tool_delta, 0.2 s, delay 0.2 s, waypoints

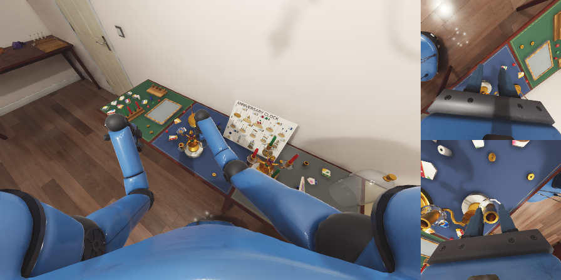R -42 722 498, -1 100 0, 25 0 -97, 35. L -390 623 438, -10 95 28, -15 -29 94, 35. Base. Head -1 54. Camera 1681, 0 81 58, 100 0 0

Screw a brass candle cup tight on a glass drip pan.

R500500499500500399500 L501500499500499500500 B500500500 E504501
